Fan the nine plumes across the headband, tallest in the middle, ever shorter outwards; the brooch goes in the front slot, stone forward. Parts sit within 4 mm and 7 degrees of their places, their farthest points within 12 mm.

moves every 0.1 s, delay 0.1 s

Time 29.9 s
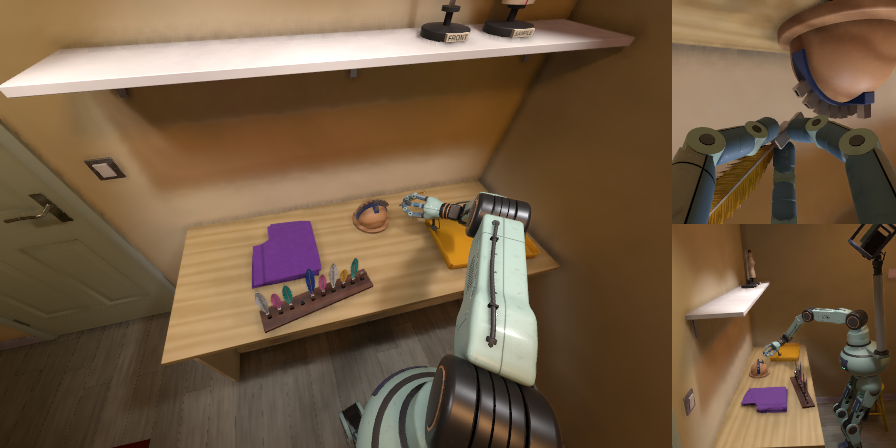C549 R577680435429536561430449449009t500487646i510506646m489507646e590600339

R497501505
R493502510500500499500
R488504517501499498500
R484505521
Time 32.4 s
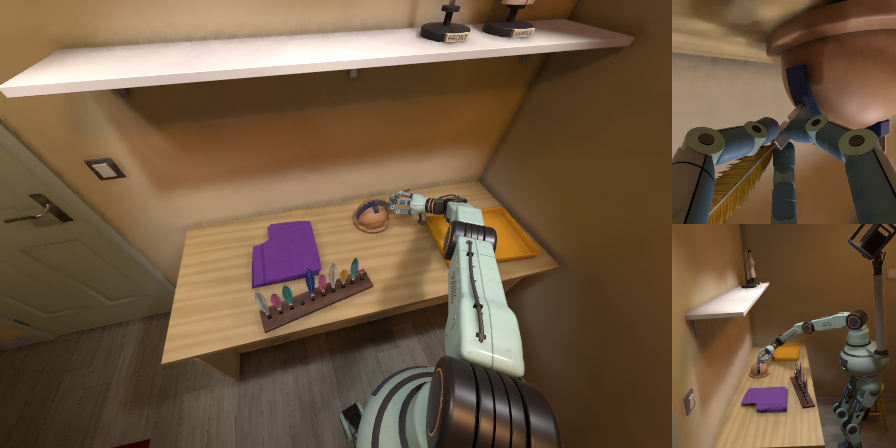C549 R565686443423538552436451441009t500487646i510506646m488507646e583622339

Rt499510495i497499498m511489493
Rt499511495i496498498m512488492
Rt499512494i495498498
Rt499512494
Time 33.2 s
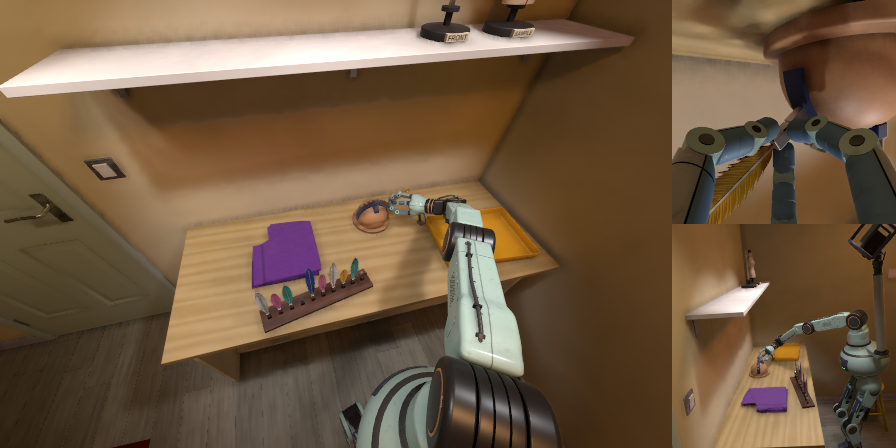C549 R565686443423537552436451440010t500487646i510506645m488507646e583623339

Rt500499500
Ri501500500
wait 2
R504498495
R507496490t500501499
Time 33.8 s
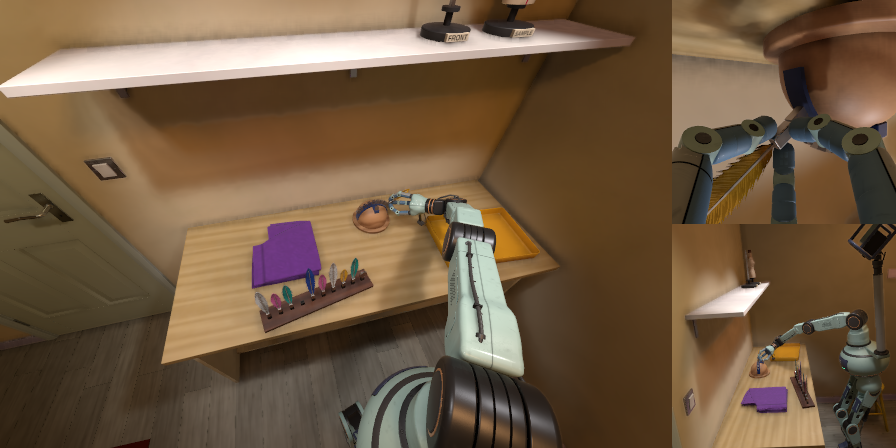C549 R565686443423537551436451440013t500485646i512506645m487508647e583623339

R509489484
R507483480t500499499i502501500m498501499
R499480480t500497501i503502501m498502500
R489481480501499499500t500497501i503502501
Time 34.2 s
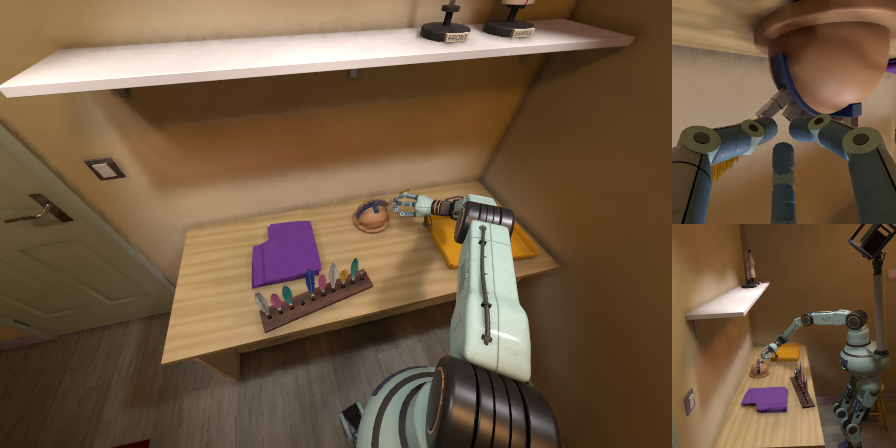C549 R568681435423537552436451441014t500485645i512507645m486507646e586607341

R475482480502500497500t500498501i503502501
R463483478503500496500
R456484475503500495500
R456484473502500495500t500499500m499500500
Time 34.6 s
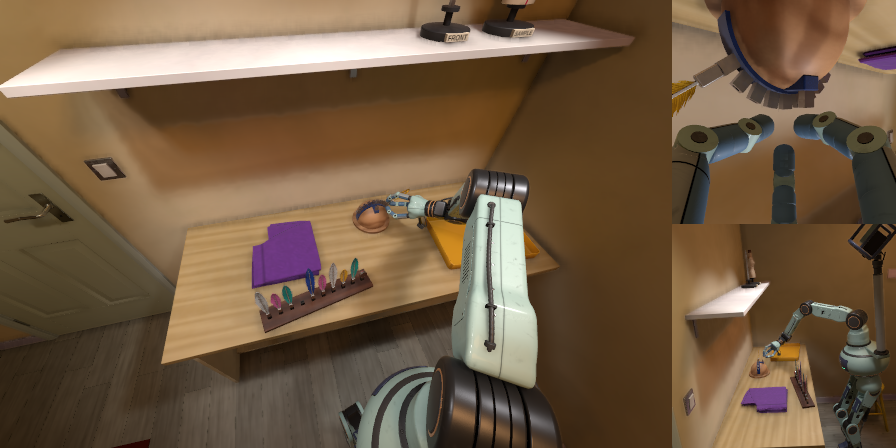C549 R556673426425539554434456439019t500482646i515509646m485509646e581586342

R455484472502501495500
R454484471502502494500
R454484471501502493500
R455483471501502493500
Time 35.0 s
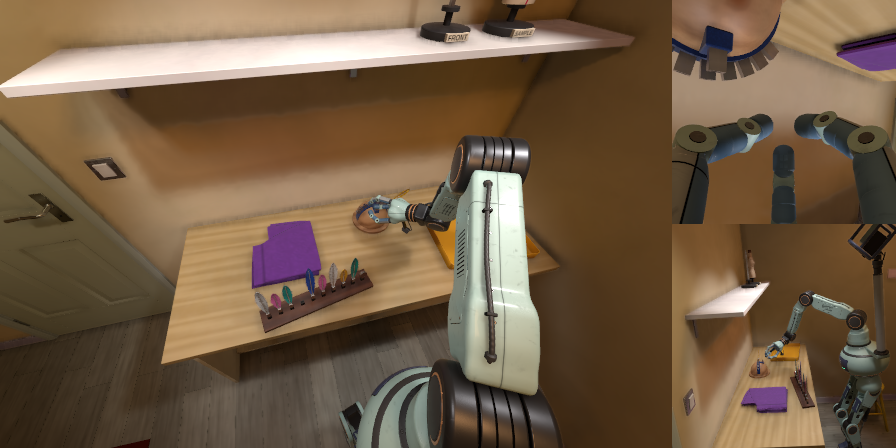C549 R537666414430543557429464440020t500482646i516509646m484509646e569566340

R455483471502503493500
R456483471502503493500
R456482470502503492500
R456482469502503492500
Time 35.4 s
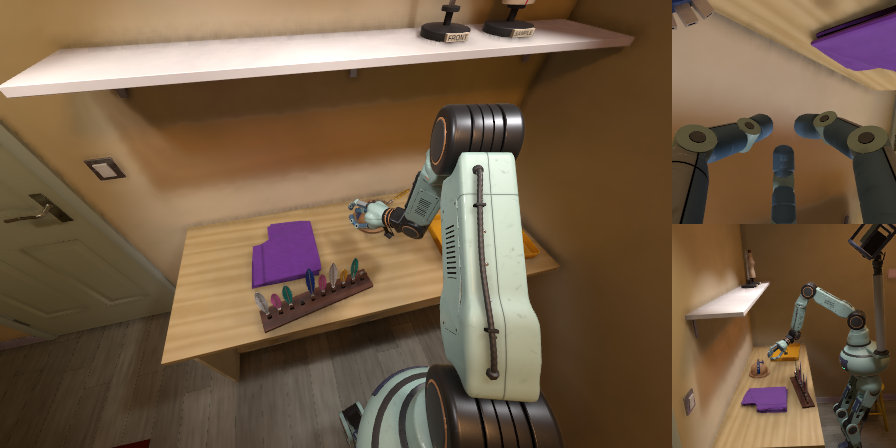C549 R518659402438548562423474442020t500481646i516509646m484509646e553550333

R457482469502503493500
R458483469502503493500
R459483467502502493500
R460484466501502493500
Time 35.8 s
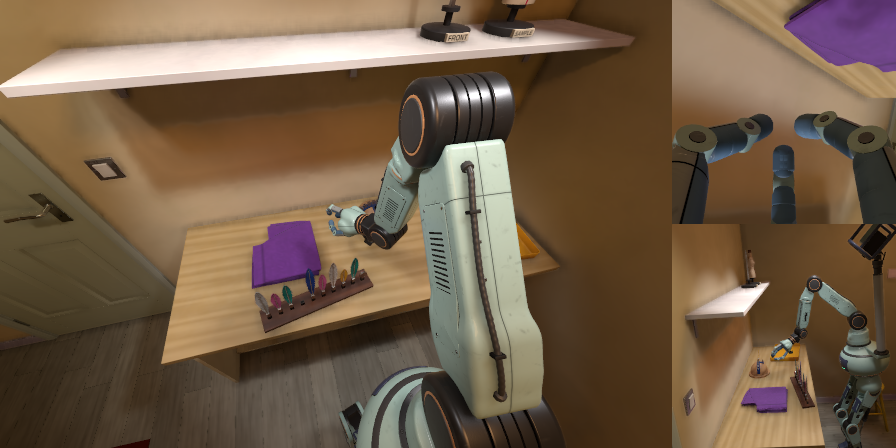C549 R499651388446553566418484445020t500481646i516509646m484509646e537537323

R461485465501502493500
R462486463501502493500
R463488462501501493500
R464490460500501492500
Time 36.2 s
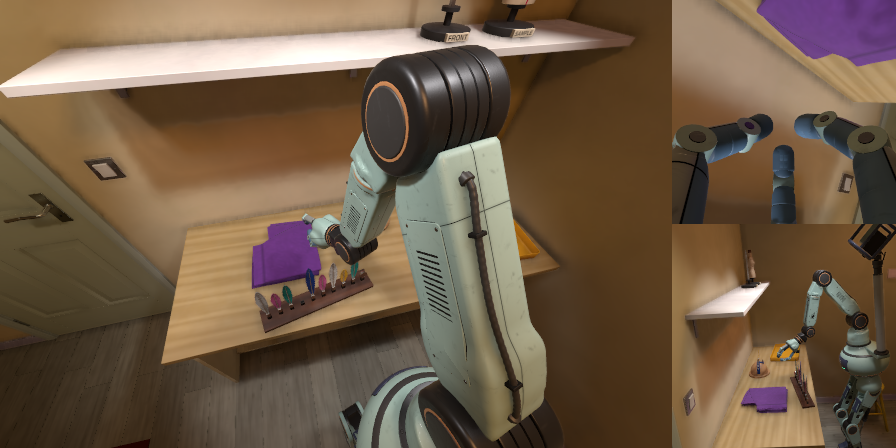C549 R482645373454557568415494448020t500481646i516509646m484509646e525528309

R466492458500501492500
R467493456500501493500
R470497455499501493500
R472500453499500492500
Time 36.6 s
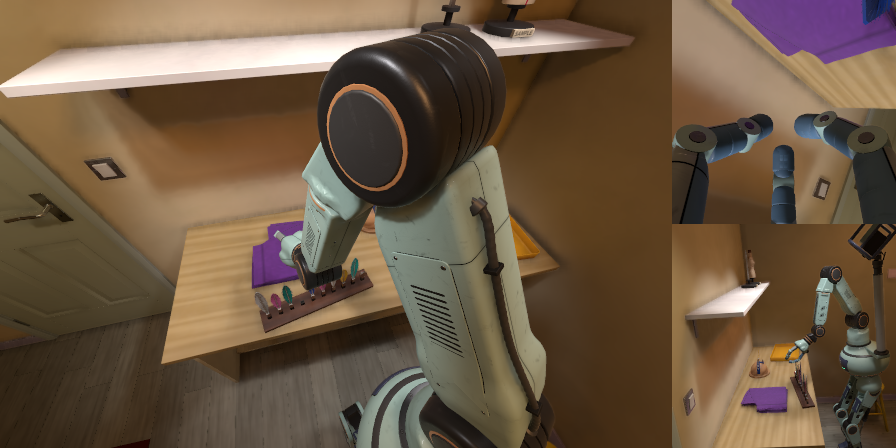C549 R468642354461561569414503449020t500481646i516509646m484509646e516522294

R476505452500499492500
R480510452501498491500
R484518453502497490500
R488525456503496490500
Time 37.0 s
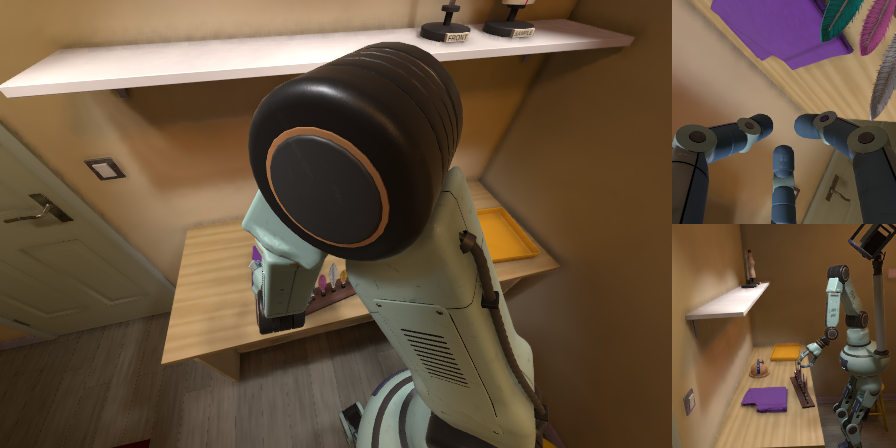C549 R457645333468565568417515447020t500481646i516509646m484509646e507522283

R493535461506494490500
R499543470508492490500
R505549481508490492500
R510551490508489495500
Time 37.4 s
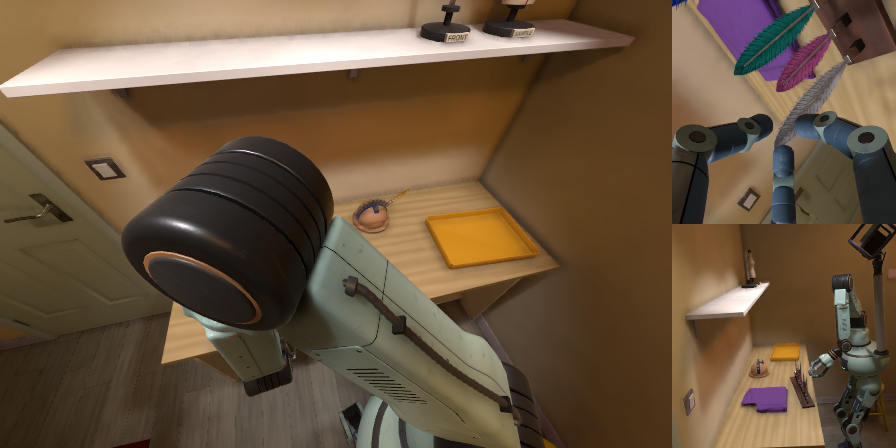C549 R455661318471563572425532442020t500481646i516509646m484509646e488533277

R515552495506489497500
R516550499504490499500
R510546507502493500500
R502539515501496500500
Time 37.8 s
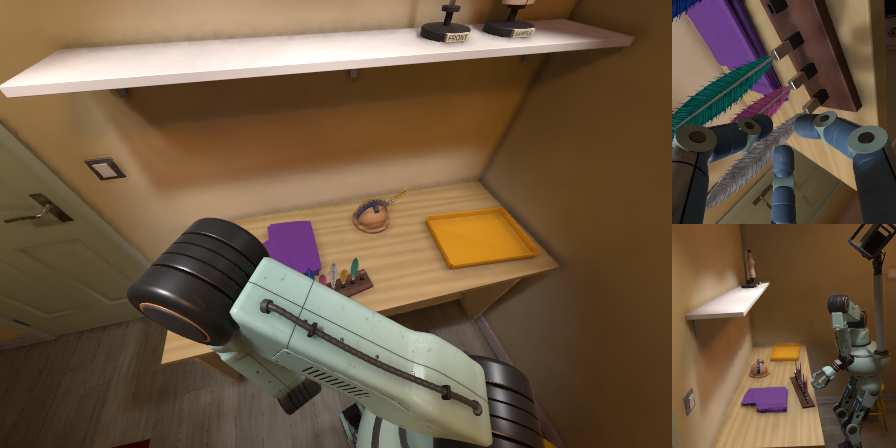C549 R461683316463558572436540434020t500481646i516509646m484509646e470559281

R497527517500498500500
R496516514
R498507507
hold
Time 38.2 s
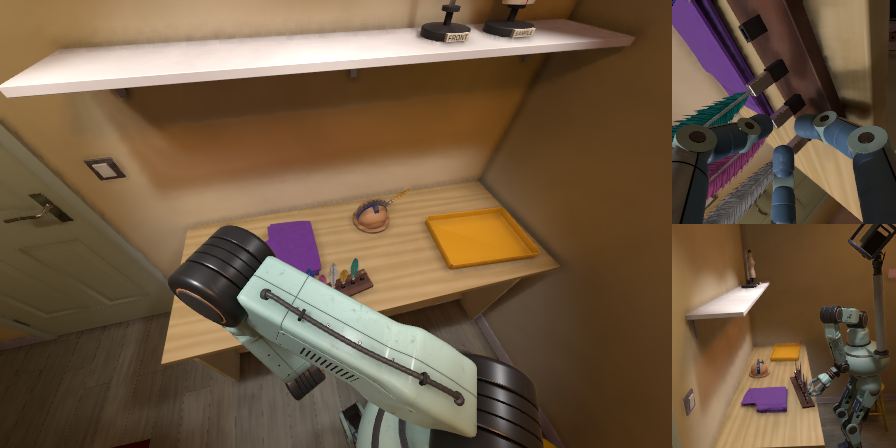C549 R460693323461558571438540433020t500481646i516509646m484509646e467573291

hold
hold
hold
R498502503
R497504506
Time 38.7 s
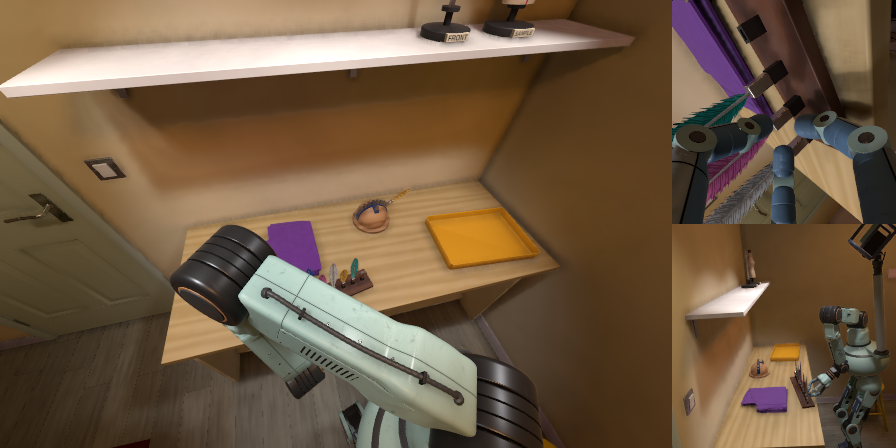C549 R460694323461558571438540433020t500481646i516509646m484509646e467573291

R496505509499500499500
R495506510
R496505509
R497504507
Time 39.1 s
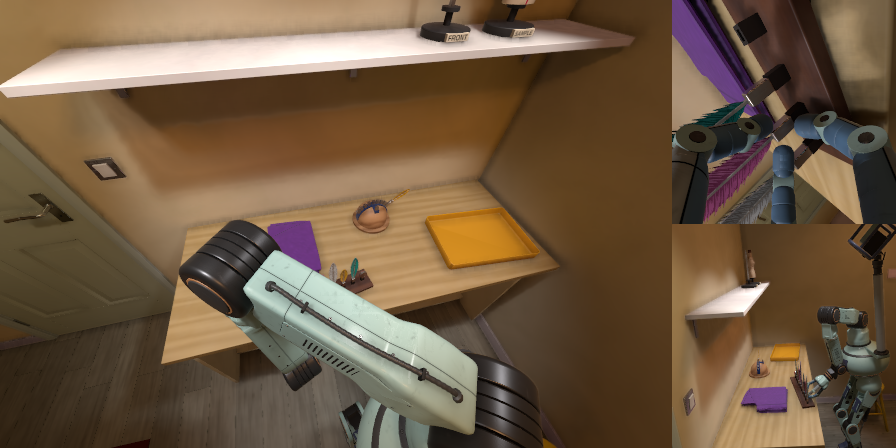C549 R458696327461559571438540433020t500481646i516509646m484509646e468574294

R498502503
hold
Rt500504500i496498500m504498500
hold
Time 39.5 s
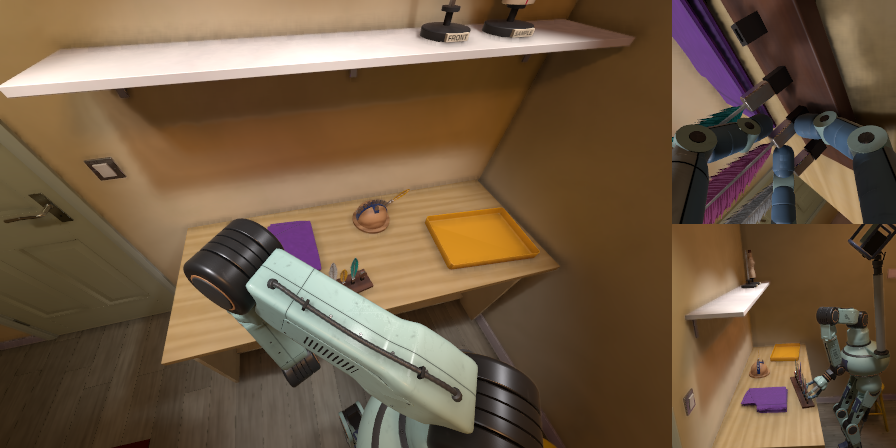C549 R457697328461559571438540433020t500482646i516509646m484509646e469575296

Rt500505500i496498500
Rt500505500i501500500m504498500
Rt500502499i497498499m503499499
Rt500505497i492495496m508495496
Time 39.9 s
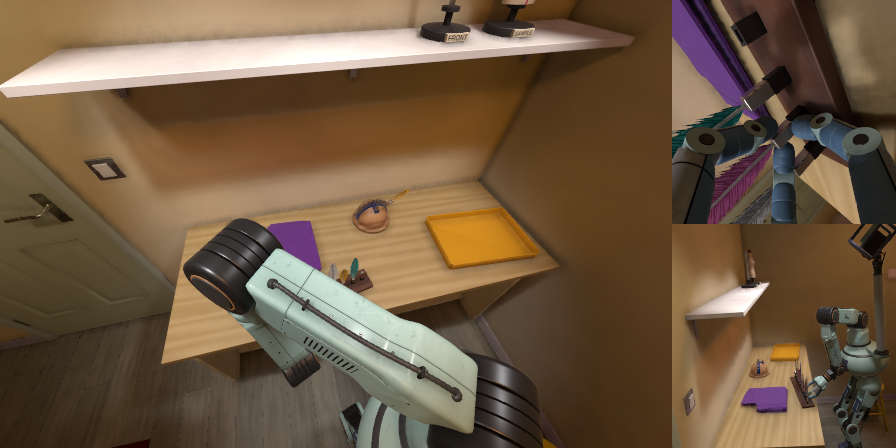C549 R457696328461559571438540433014t500486647i514508647m487508647e469575296

Rt500506496i491495495m509494494
Rt500508496i491495495m510493494
Ri493496497
hold
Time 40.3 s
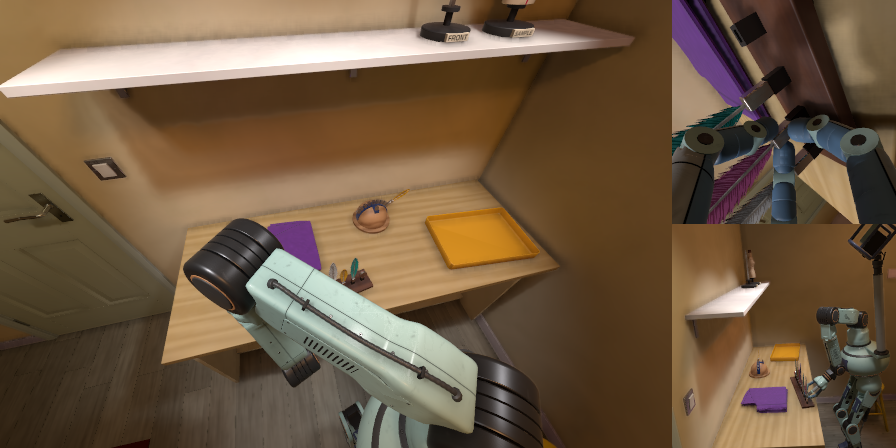C549 R457697328461559571438540432010t500486646i511506645m489507646e469575296

hold
hold
R500499500499501499500
R500498500497502499500
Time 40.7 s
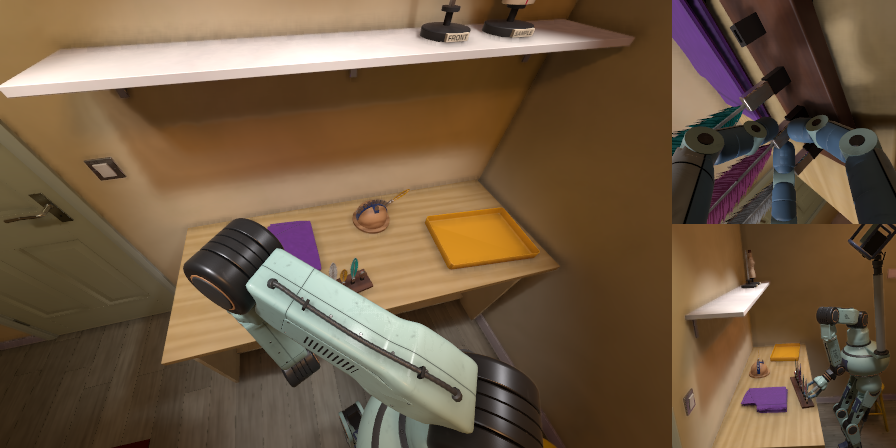C549 R457697328462559571438540433010t500486646i510506646m488507646e469575296

R500497500497502499500
R500495500498501499500t500508496m509492494
R500494498501499500500
R501494497505497502500
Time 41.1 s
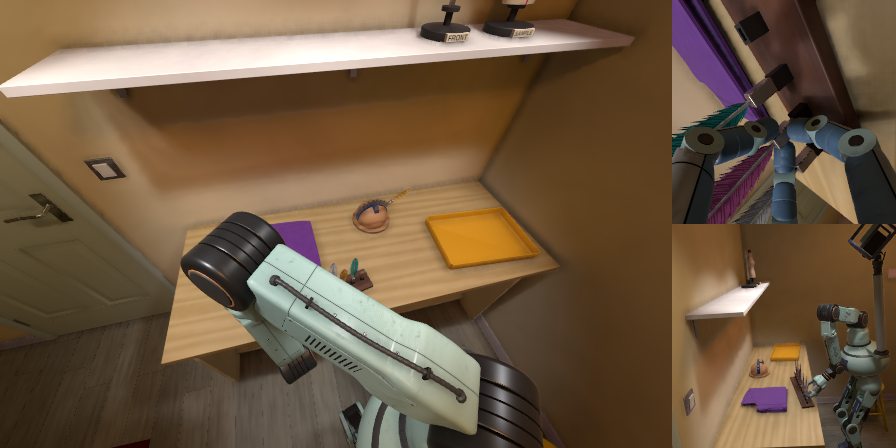C549 R457695328464562569437539432009t500487646i510506646m489507646e470571295

R502493497507497503500t500507497i494497497m508491495
R502492496507498503500
R504488492505499502500
R506483488
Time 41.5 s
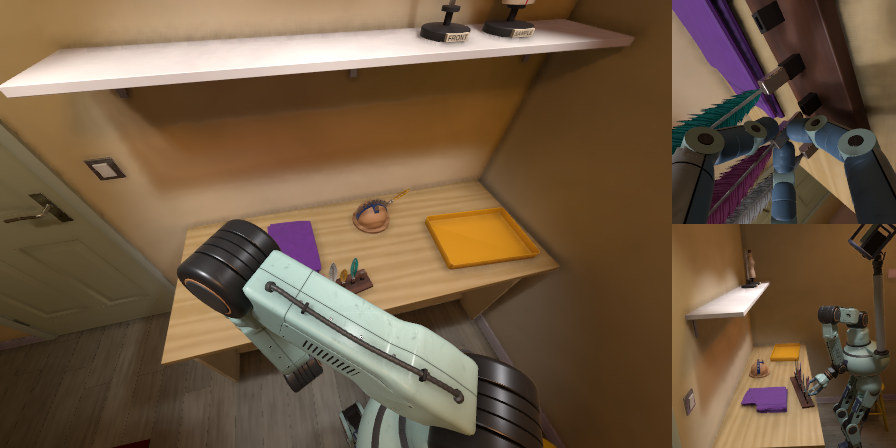C549 R458692326459555573438543434009t500486646i510506646m489506646e469573294

R505483488501500501500
R504487490
R502493495
R501498498t500508496i495498497
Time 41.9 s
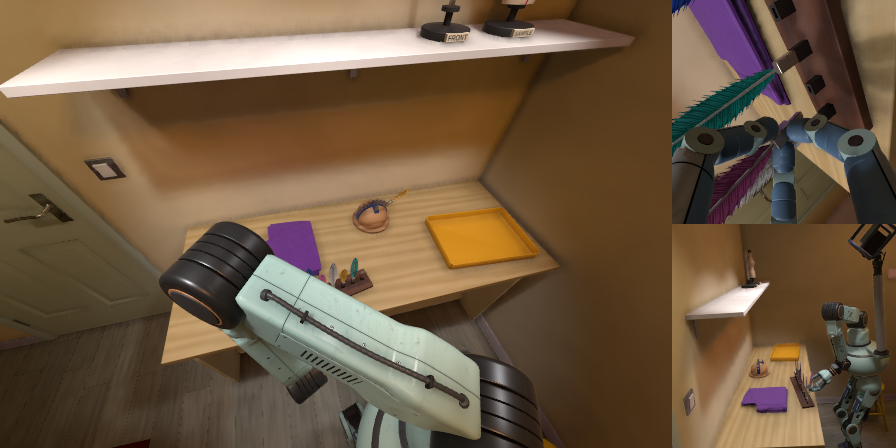C549 R460685322458553574438543434009t500486646i510506646m489506646e468569289

hold
hold
R499493500
R498484499t499509496i496498498m508490494
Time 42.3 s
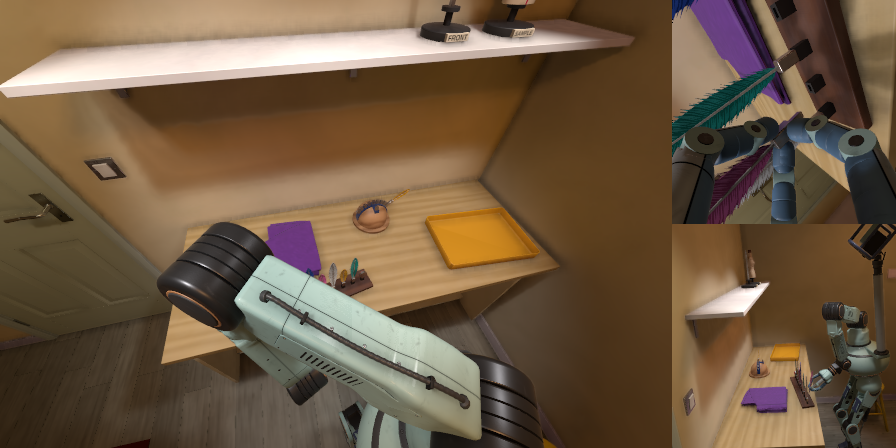C549 R460685321459553574438543434009t500486646i510506646m489506646e468568288

R496470498
R495459498
R495451499
R497450503
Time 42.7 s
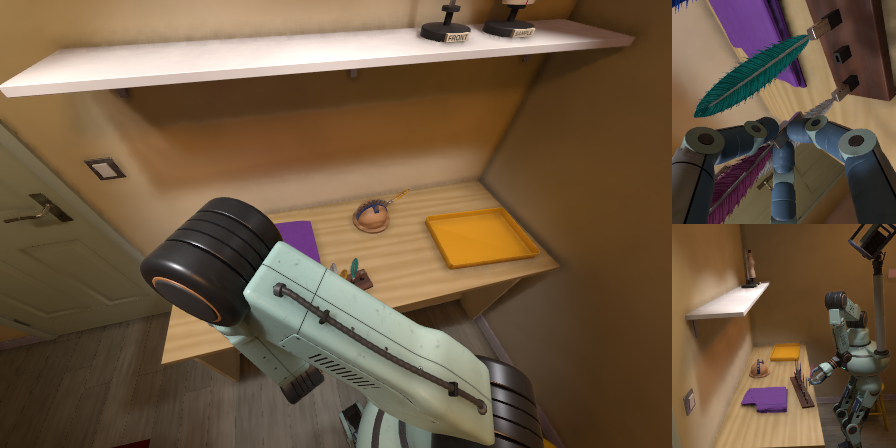C549 R458671320458553574438543434009t500487646i510506646m489506646e473555285

R501455512499503500500
R506462522498506500500
R511464532497508501500
R515465537497508502500
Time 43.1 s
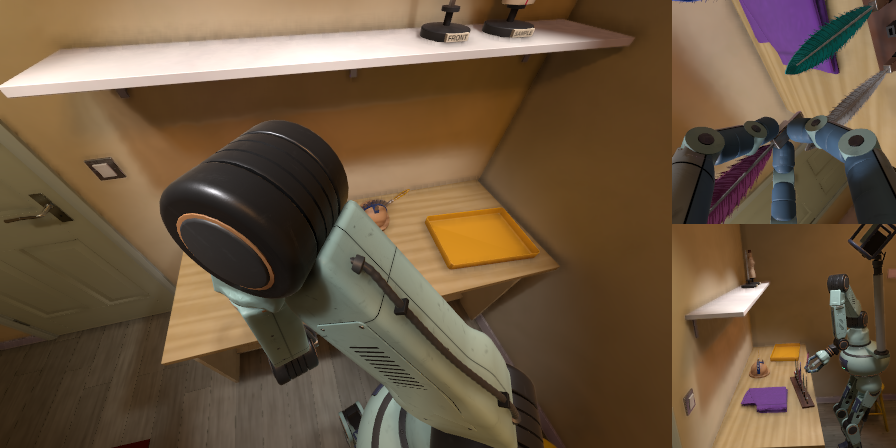C549 R460652327462555575434541437009t500487646i510506646m489506646e490533283

R519470540496508504500
R522475542496507505500
R527483543497506505500t499509496i497498499
R530491544497505505500
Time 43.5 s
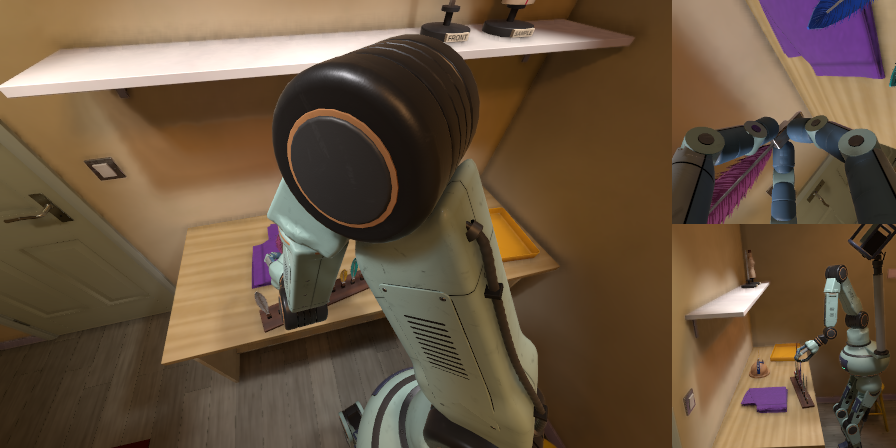C549 R469640345467557575426534442009t500487646i510506646m489506646e509522286

R533498544497504505500
R535503541498503506500
R536507539498503506500
R537509538498503506500
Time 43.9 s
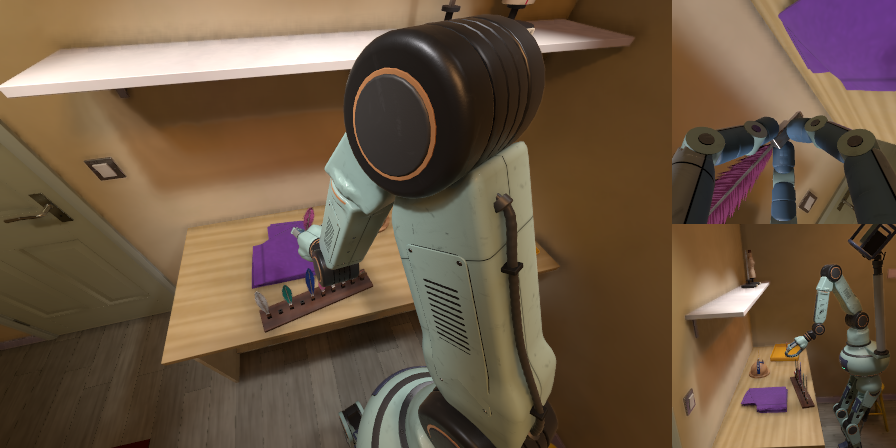C549 R484639363466557575420525445009t500487646i510506646m489506646e521521294

R538512537498503506500
R538513536497502506500
R539515536497501507500
R538516534497500507500
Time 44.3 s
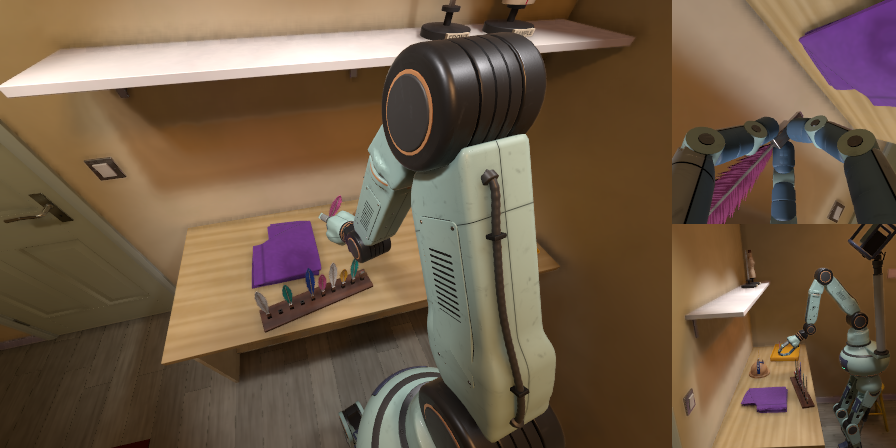C549 R500644379464557574417516447009t500487646i510506646m489506646e529525307

R539518534497500507500
R540518534497500507500
R540518534497500507500
R540517533498499507500
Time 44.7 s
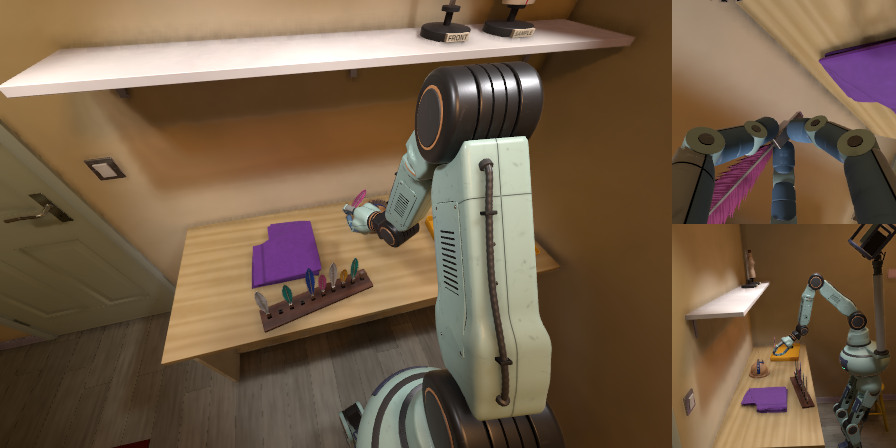C549 R518652394458556571416504447009t500487646i510506646m489506646e541534320

R540516532498499507500
R540516532498499507500
R541516532498498507500
R542517531498498507500
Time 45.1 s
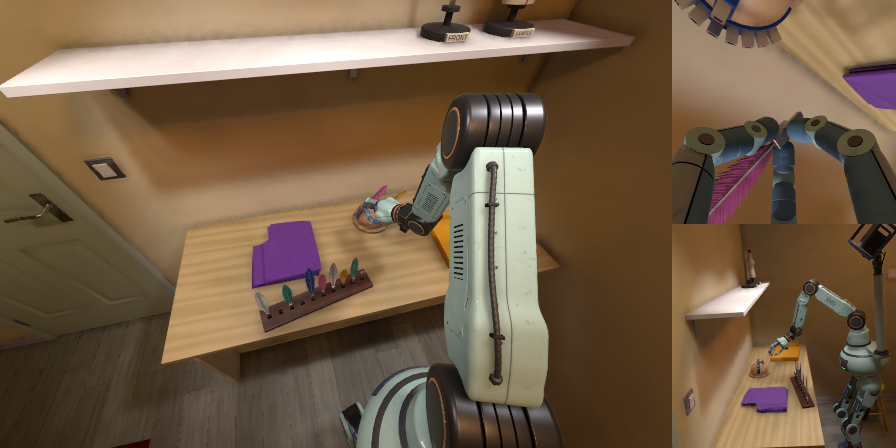C549 R535659408451554568417494445009t500487646i510506646m489506646e555545330

R543517530497498507500t499510495m509490494
R543517530497499507500t499509495i498498498
R544517530498499506500
R543516529498499506500
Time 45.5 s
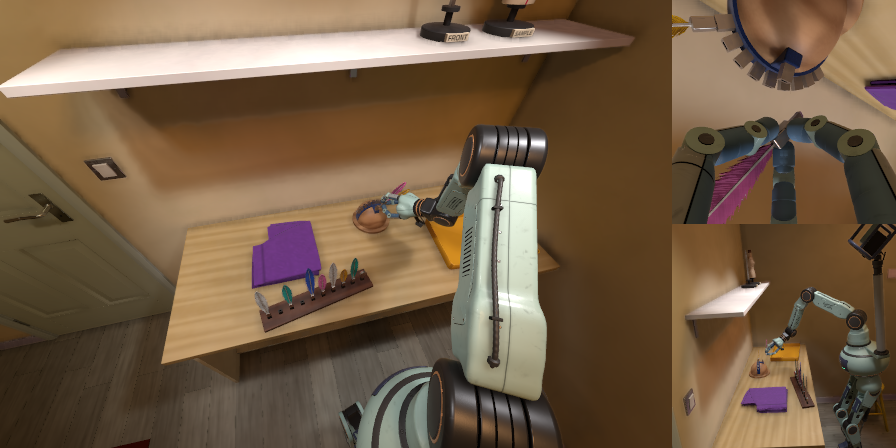C549 R554666421444551565419483443009t500487646i510506646m489506646e570560337

R537514526498499506500t499511495i495497498m510489493
R528513526498500505500t499512494i494496497m511488492
R512512529t499511495i496497498m510489493
R497511532t499508496i497498498m508490494
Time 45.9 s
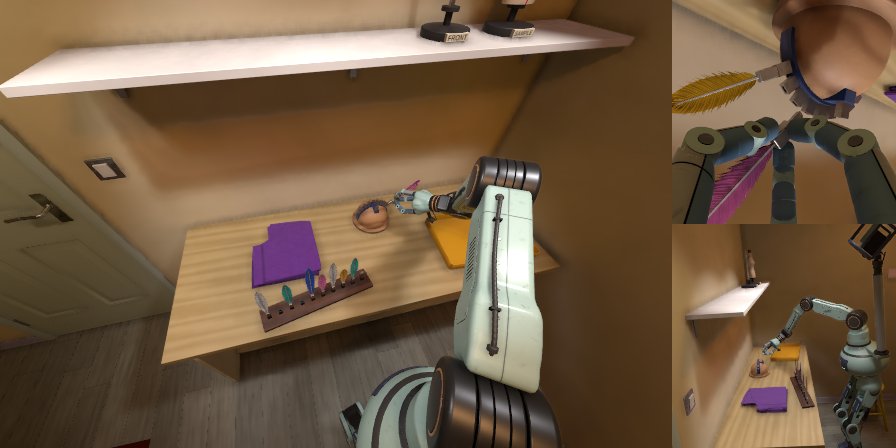C549 R568673433439549562422475443009t500487646i510506646m489506646e580577340

R489510524501500500500t499509495i496497497m510489493
R488509513t499512494i494496497m512488492
R493505505t499511495i496497498m510489493
Rt499508497i498499499m508491495
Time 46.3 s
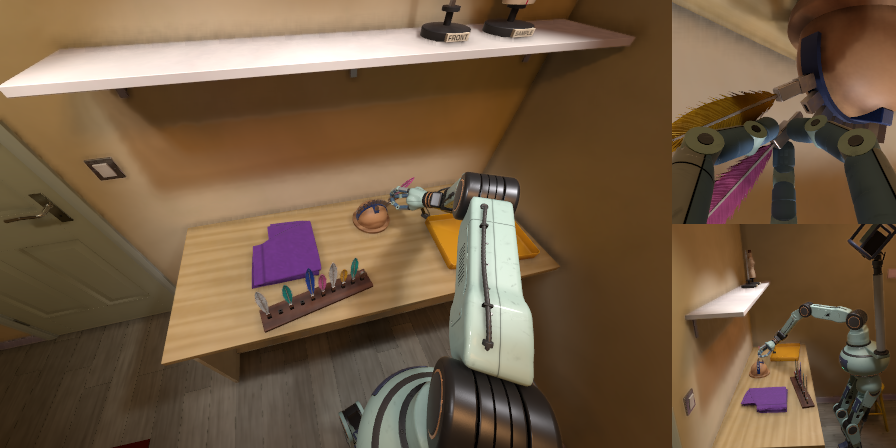C549 R565677442438548562422475442009t500487646i510505646m489506646e579588343

Rt499508497m507491495
Rt499509496m508490494
Rt499509495
R498501500499500500500
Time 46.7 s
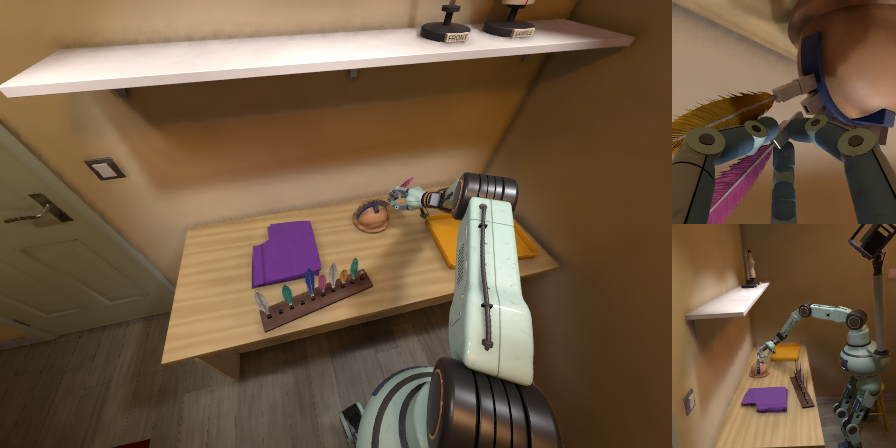C549 R564677442439548563422475443009t500486646i510506646m489506646e578589343

R497502499499499500500
R497503499
R498503500500499500500
R498503500499498500500
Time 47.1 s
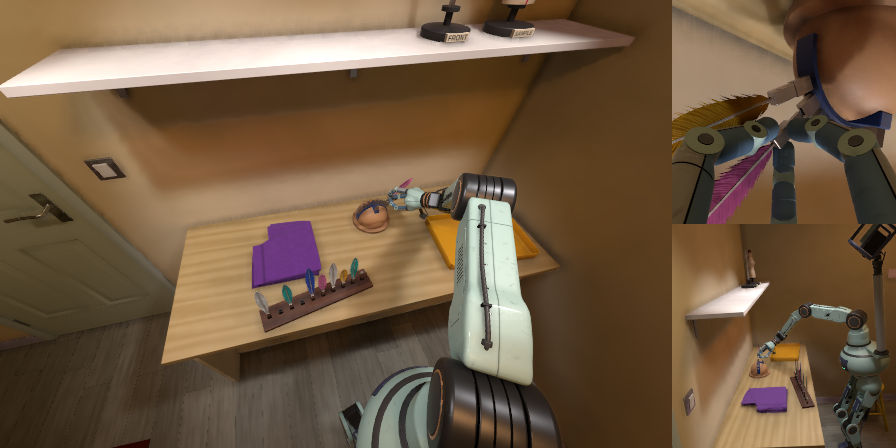C549 R563678442438549562422475442009t500487646i510506646m489506646e578589343

R498502499
R498502500500498500500
R497503500500497500500
R496505500499497500500
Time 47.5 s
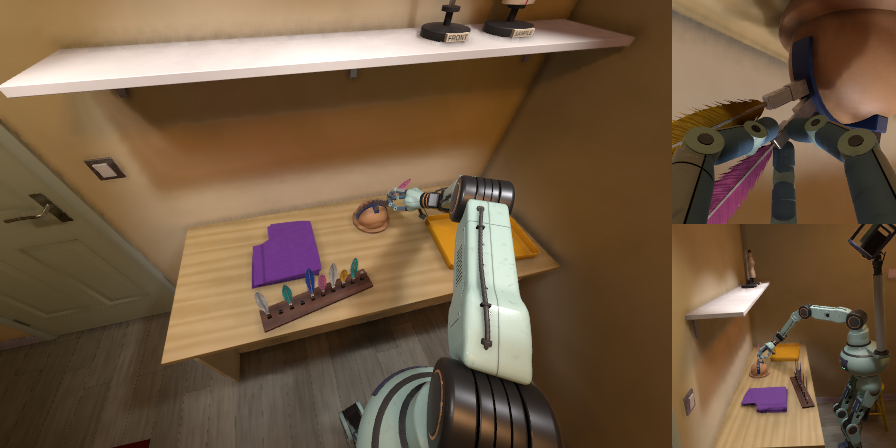C549 R562679442436549559424474440009t500487646i510506646m489506646e578591344

R496505499
R496505499499499500500
R497504499500499500500
R498502499500499500500
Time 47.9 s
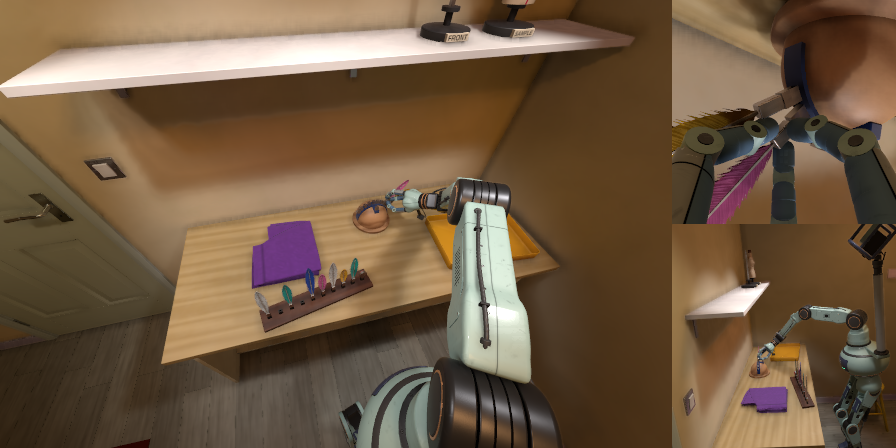C549 R561681441435550557426473438009t500486646i510505646m489506646e578593344

R499501500t499510495m510490493
R499501500t499510495i497498498m511490492
Rt499511495i495497498m512489492
Rt499509496i496497498m510491494
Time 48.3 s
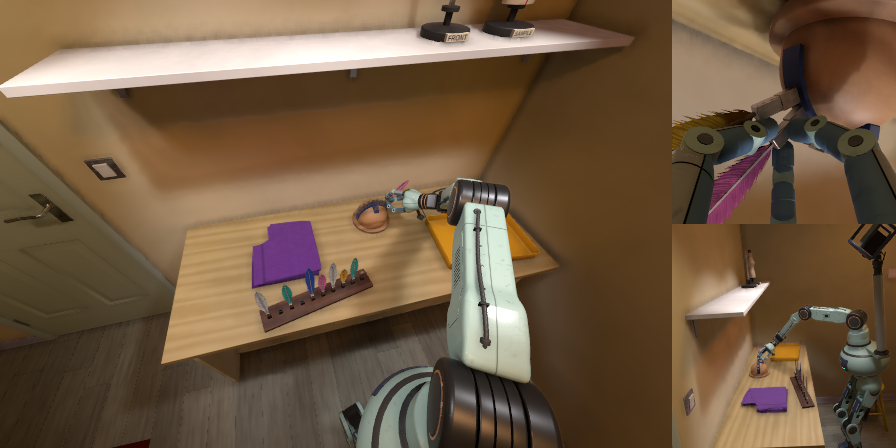C549 R561681441434550557426474438009t500486646i510505645m489506646e578594344

R500500500t500503498i499499499m503497498
R501499500t500499500i501501500m499501500
Rt500499500i502501500m499501500
hold
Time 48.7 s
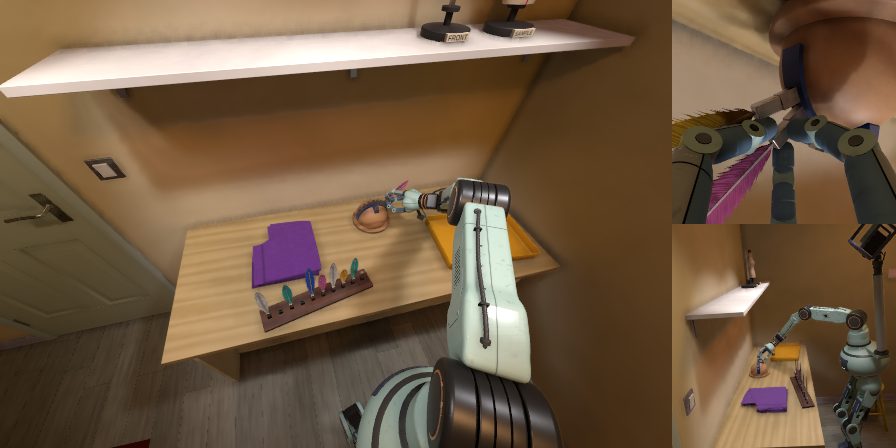C549 R561681441434550557426473438011t500485646i510506646m487507646e578594344

hold
R503498495
R507496490
R511492484
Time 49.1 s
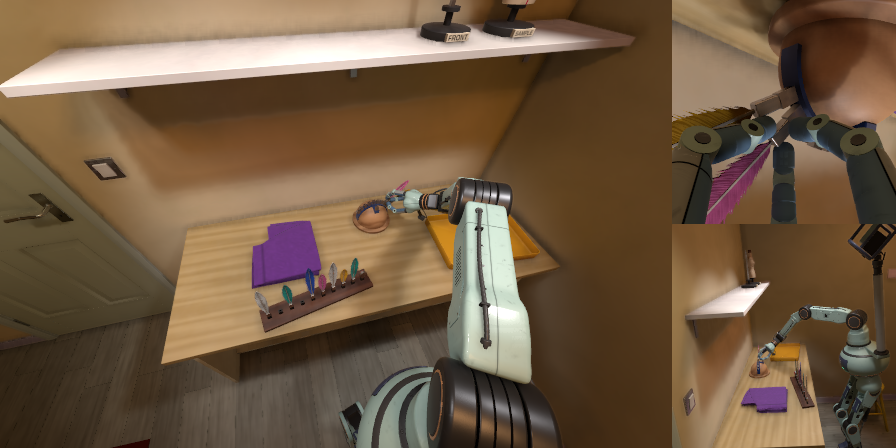C549 R562680439434550557426473438013t500484646i511506646m487507646e578593343

R512490480t500498500i503502500m498501500
R506488480500500499500i504502500m497501500
R495487480501500498500t500498500i504502501m497502500
R480485479501501497500t500499500i502502501
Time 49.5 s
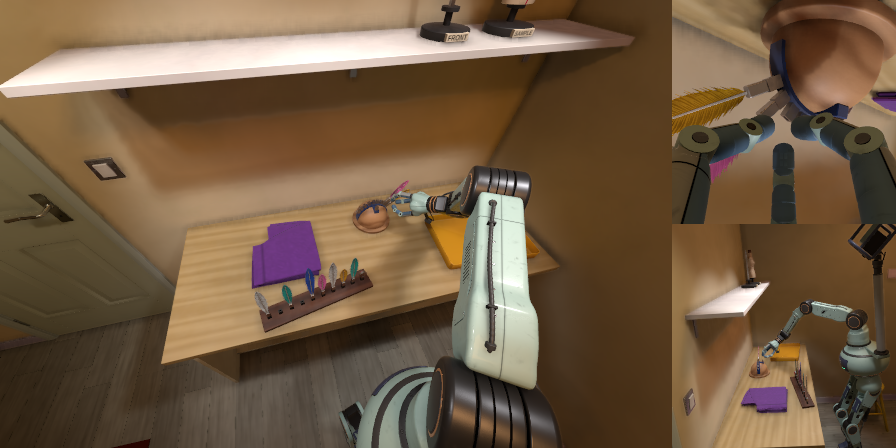C549 R565676431435550557426474438017t500483646i514508646m485508646e580584342

R468484476501501496500t500499500i501501501
R461482473501501495500
R460482470501502495500
R460481469501502495500
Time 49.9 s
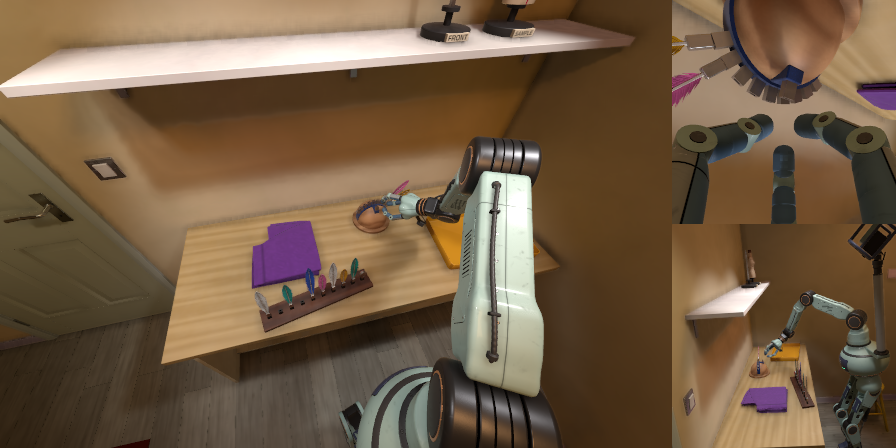C549 R551669421440553560423481439020t500482646i515509647m484509646e573566339

R460482469501502494500
R459482470501503494500
R459482470501503495500
R459482469501503495500
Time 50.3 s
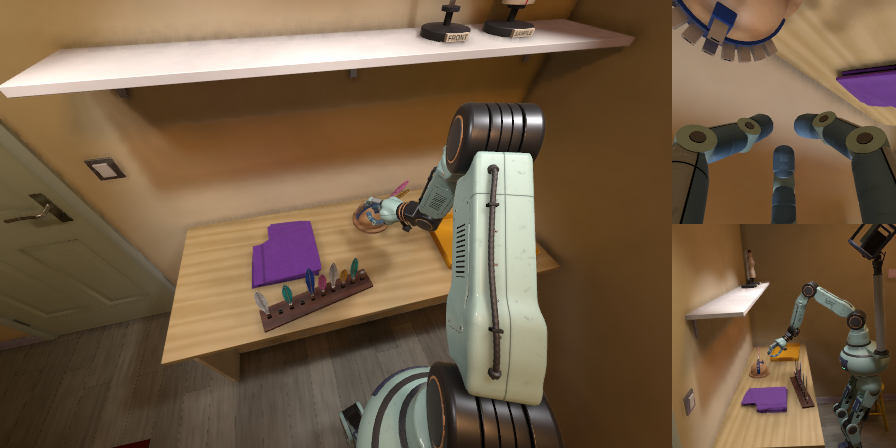C549 R533661407447556564419488443020t500482646i516509647m484509646e559549332

R460482468501503494500
R460482468502502494500
R461482467502502495500
R461482467502502495500
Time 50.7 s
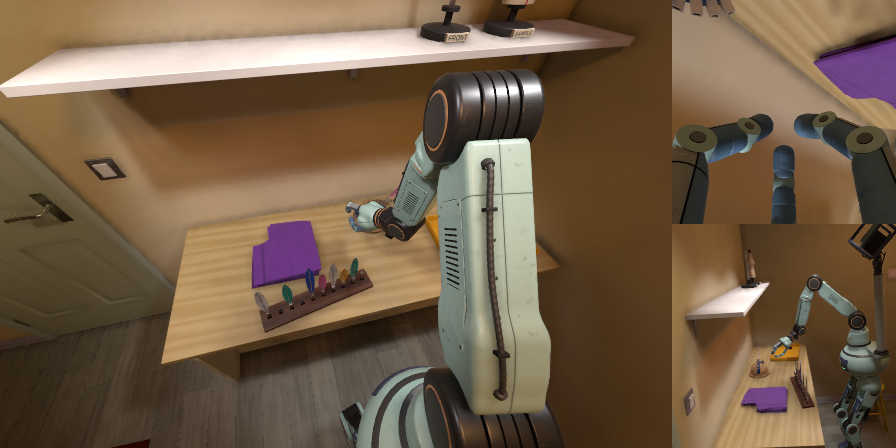C549 R516653394455559567416497446020t500482646i516509647m484509646e545536323

R462483467501502495500
R461484465501502495500
R462484464502501495500
R464486464502501494500
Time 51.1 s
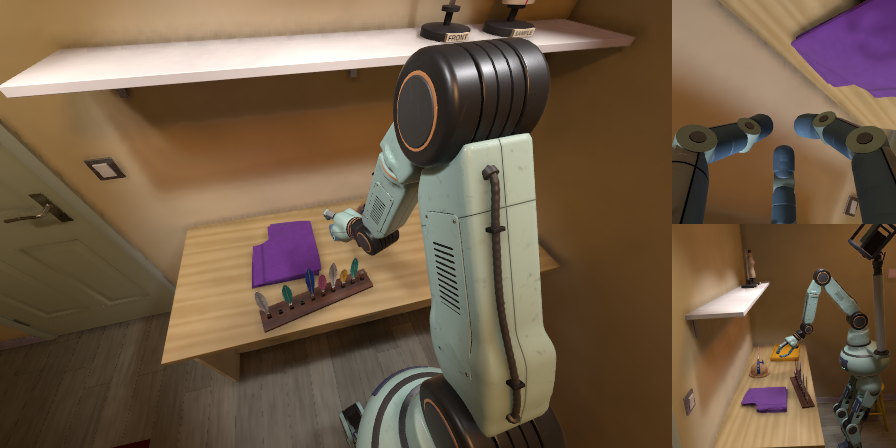C549 R499646379461560570414504449020t500482646i516509647m484509646e533527310

R463487463501502494500
R463490462501501495500
R464493461501501495500
R466498460501501495500
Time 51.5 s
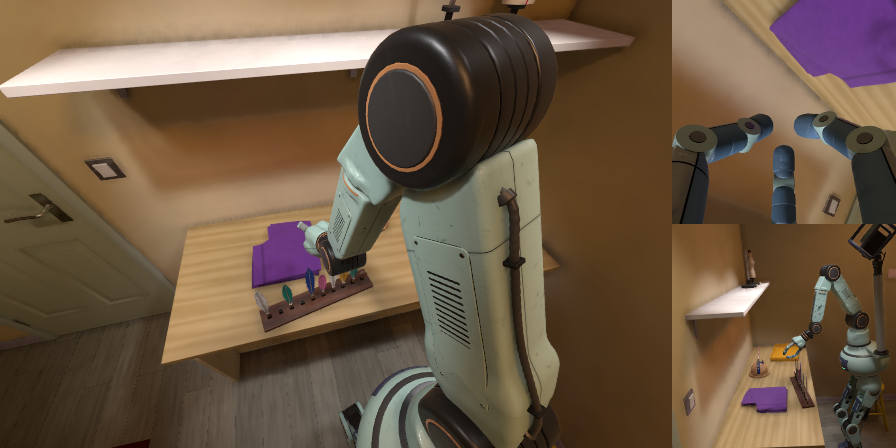C549 R483641362467562572414512450020t500482646i516509647m484509646e523521297

R468502458501500495500
R472510457502500494500
R477516457502500493500
R483524457502499493500
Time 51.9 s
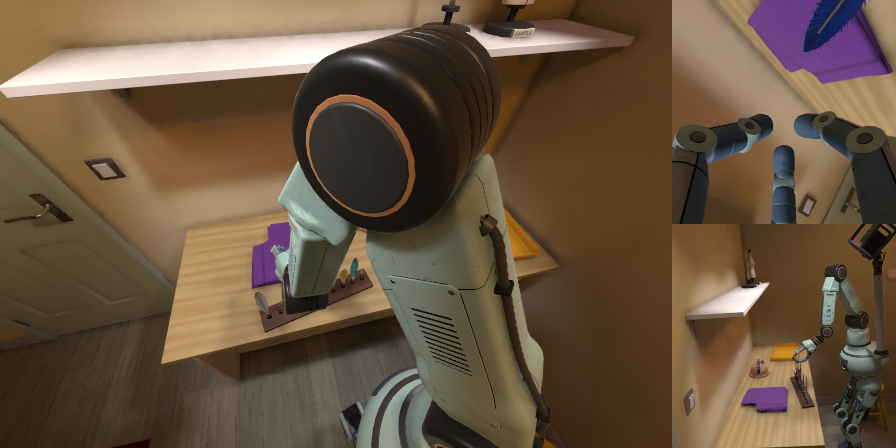C549 R470643344473562573415521451020t500482646i516509647m484509646e512521287

R488530458502498493500
R494537464502498494500
R499542471503498495500
R504548478504497495500
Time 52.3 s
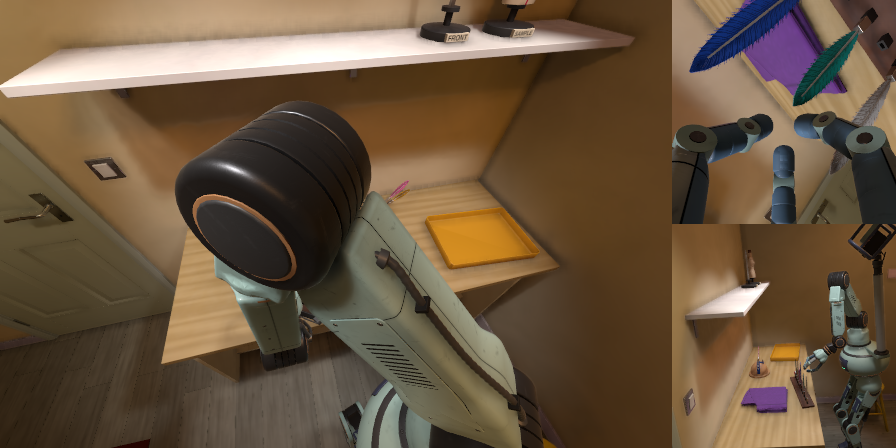C549 R465657327477562575419530450020t500482646i516509647m484509646e494530282

R507550483504496495500
R509550489503496496500
R510549495503496497500
R505545505502497498500
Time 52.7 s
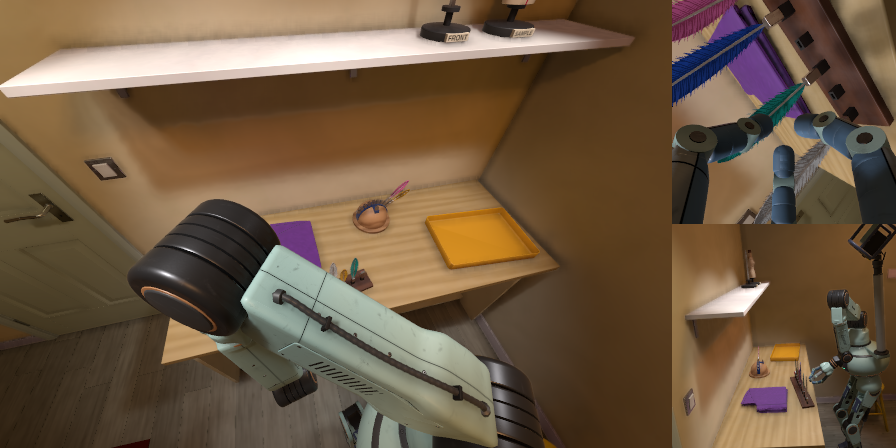C549 R469679320477559577424539448020t500482646i516509647m484509646e473553282

R499537513501498499500
R496525515
R496515512
R497507507
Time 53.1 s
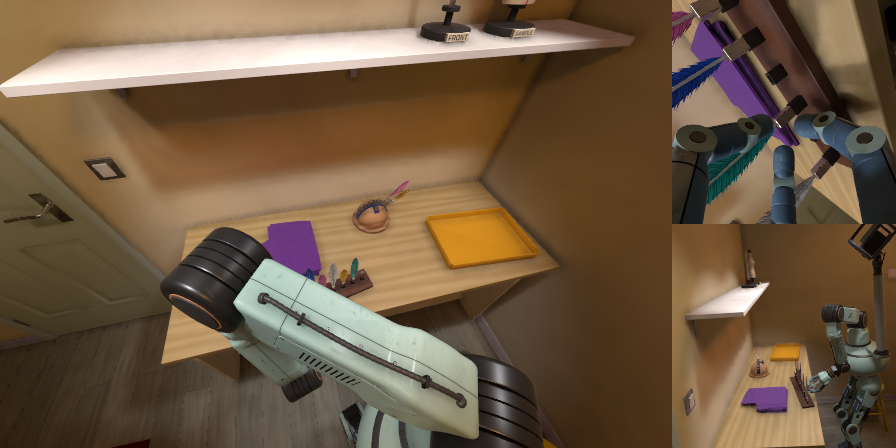C549 R468693325476558578426541447020t500482646i516509647m484509646e467571288

hold
hold
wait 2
R498502503
R497504507
